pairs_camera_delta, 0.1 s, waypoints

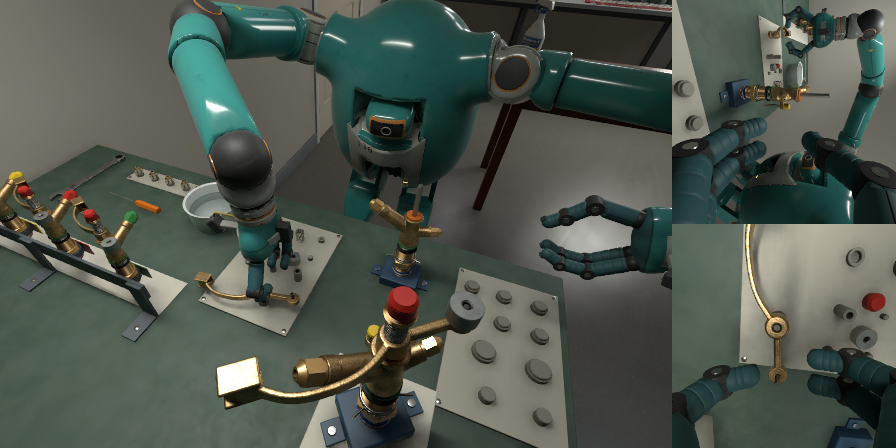R -105 93 576, 5 73 68, 20 -68 71, 36, tips 0 -27 130, 12 26 130, -12 26 131. L 306 18 480, -86 -3 51, -26 -83 -49, 30, tips 0 24 145, 12 -23 146, -12 -23 146. Base. Camera 537, 2 -73 -69

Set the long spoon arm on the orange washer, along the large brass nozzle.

R: position x=-24 y=+16 z=+13 rotation rx=+0.4 ry=-1.3 rz=-0.8 grip=-1 thumb thumb_x=+0 thumb_y=+0 thumb_z=+0 index index_x=+0 index_y=+0 index_z=+0 middle middle_x=+0 middle_y=+0 middle_z=+0 | L: position x=+0 y=+1 z=-1 rotation rx=+0.0 ry=-0.5 rz=-0.4 grip=+1 thumb thumb_x=+0 thumb_y=+0 thumb_z=+0 index index_x=+0 index_y=+0 index_z=+0 middle middle_x=+0 middle_y=+0 middle_z=+0 | base forward=+1 left=-1 turn_left=+0.0
